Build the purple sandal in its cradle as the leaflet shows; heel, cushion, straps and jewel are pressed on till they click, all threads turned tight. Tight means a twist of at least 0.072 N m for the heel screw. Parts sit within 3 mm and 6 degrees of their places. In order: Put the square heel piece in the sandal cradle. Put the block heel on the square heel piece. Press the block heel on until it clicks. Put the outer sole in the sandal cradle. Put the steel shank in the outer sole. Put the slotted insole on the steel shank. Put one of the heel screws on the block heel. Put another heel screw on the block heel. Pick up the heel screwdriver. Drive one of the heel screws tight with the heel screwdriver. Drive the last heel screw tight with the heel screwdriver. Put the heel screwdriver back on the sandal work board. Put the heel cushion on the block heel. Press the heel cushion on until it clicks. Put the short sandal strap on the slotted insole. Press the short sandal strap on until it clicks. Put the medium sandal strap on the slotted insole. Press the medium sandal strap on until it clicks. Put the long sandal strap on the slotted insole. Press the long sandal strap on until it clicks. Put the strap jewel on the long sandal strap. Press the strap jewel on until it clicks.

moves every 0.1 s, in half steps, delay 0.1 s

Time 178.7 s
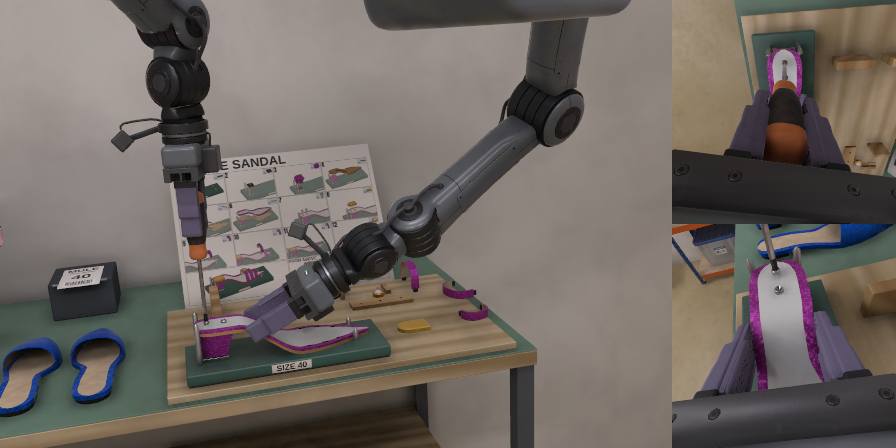C514 R463606513412545485483500599054e585534546 L448566510500600500513500599030e426454454

L497508499500606500500e503494505
L500506500501606502500e501502502
L498508501503606501500e500502500
L498506501500606500500e499506498
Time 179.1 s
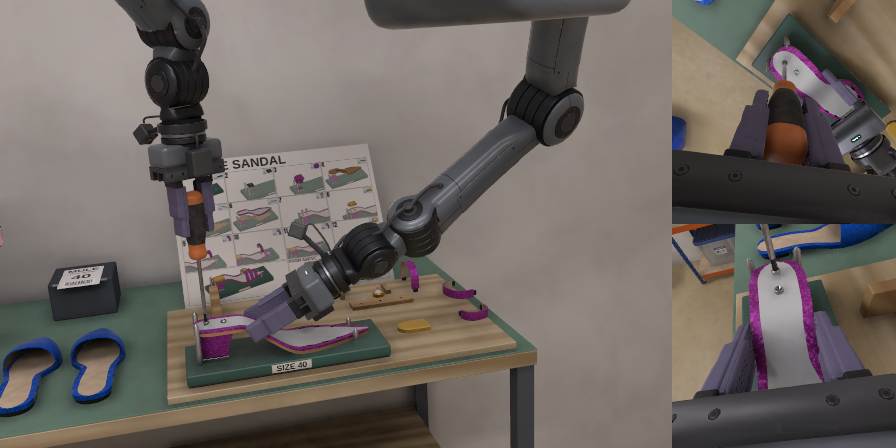C514 R463606513412545485483500599054e585534546 L447566510500600500581500559030e427450455

L498506501502606499500e500504500
L500506500502606499500e500502500
L501506502503606501500e501502502
L501506502501608502500e497510499
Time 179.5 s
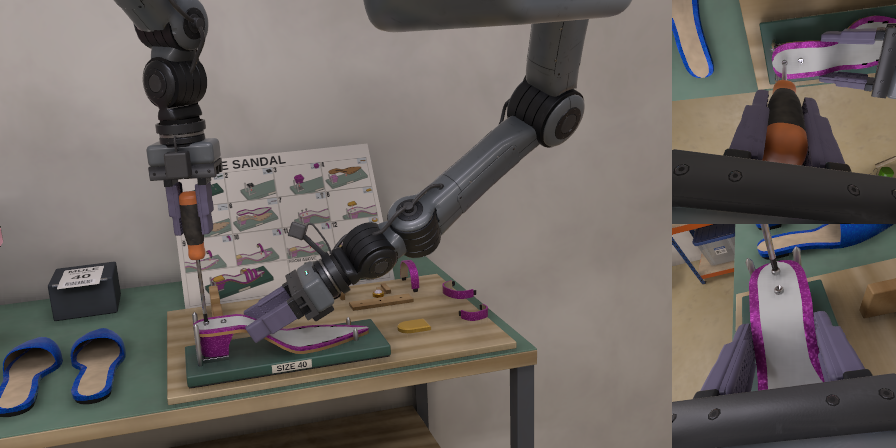C514 R463606513412545485483500599054e585534546 L447566510500600500598500482030e427450455

L501506502500606500500
L501506502502606499500e501502502
L501506502502606499500e500506500
L503506501502598499500e499508498
